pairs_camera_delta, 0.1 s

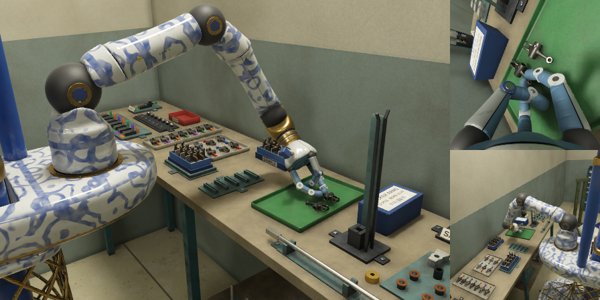R 251 107 1090, 46 81 -35, -35 53 77, 15, tips 0 29 101, 8 4 144, -8 4 144. Base. Camera 539, -4 -93 -37

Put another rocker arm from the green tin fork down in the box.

position x=-8 y=-32 z=-6 rotation rx=-0.6 ry=-1.5 rz=+2.5 grip=-15 thumb thumb_x=+0 thumb_y=+0 thumb_z=+0 index index_x=-11 index_y=-1 index_z=-5 middle middle_x=+10 middle_y=+0 middle_z=-5 | base forward=+0 left=+0 turn_left=+0.0
